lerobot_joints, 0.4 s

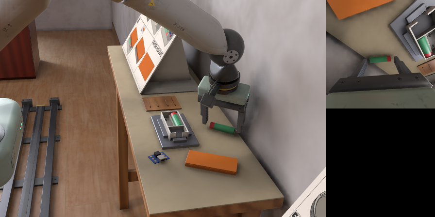R joints 33 44 33 88 -11 46 -55, 646 -66 27, 17 22 -96, -80 60 0, 78. Torso joints 430. Camera 314 -806 490, 21 86 -47, 98 -21 4
{"j1.pos": 33.4, "j2.pos": 43.9, "j3.pos": 33.2, "j4.pos": 87.8, "j5.pos": -11.3, "j6.pos": 46.2, "j7.pos": -55.3, "grip.pos": 71, "t1.pos": 430.1}

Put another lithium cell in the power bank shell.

{"j1.pos": 33.4, "j2.pos": 44.1, "j3.pos": 33.1, "j4.pos": 87.9, "j5.pos": -11.4, "j6.pos": 46.0, "j7.pos": -55.4, "grip.pos": 51, "t1.pos": 430.1}
